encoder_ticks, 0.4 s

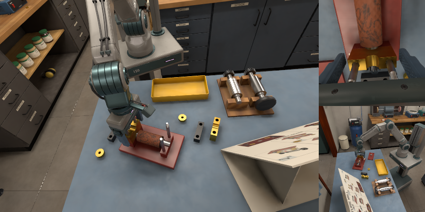R joints 22 37 10 82 -7 61 -61, 623 -162 73, 1 -1 -100, 76 -65 1, 91. Torso joints 459. Camera 947 -120 548, -62 11 -77, 32 94 -12
2300,2470,2157,2980,1968,2742,1358,91,459

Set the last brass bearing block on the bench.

2299,2470,2157,2979,1968,2743,1358,65,459
